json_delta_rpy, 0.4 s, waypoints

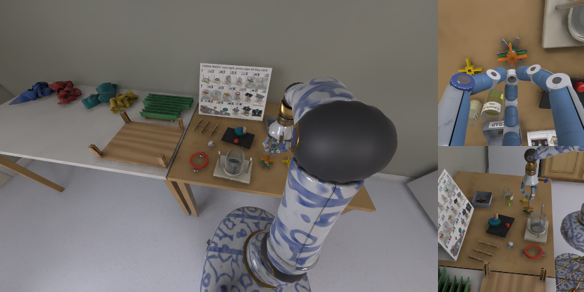R 433 -31 125, -5 0 -100, 67 75 -3, 14, tips 0 -14 146, 14 8 146, -13 8 146. Base. Camera 16 159 624, 63 7 -77, 11 -99 0

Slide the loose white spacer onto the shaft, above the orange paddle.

{"arm": {"position": {"x": 0.0, "y": -0.1, "z": -34.2}, "rotation": {"roll": 0.6, "pitch": -0.3, "yaw": 0.0}, "grip": 0.00, "thumb": {"thumb_x": 0.0, "thumb_y": 8.9, "thumb_z": -4.7}, "index": {"index_x": -13.9, "index_y": -7.7, "index_z": -7.6}, "middle": {"middle_x": 12.7, "middle_y": -5.2, "middle_z": -6.8}}, "base": {"forward": 0.2, "left": -0.4, "turn_left": 0.0}}
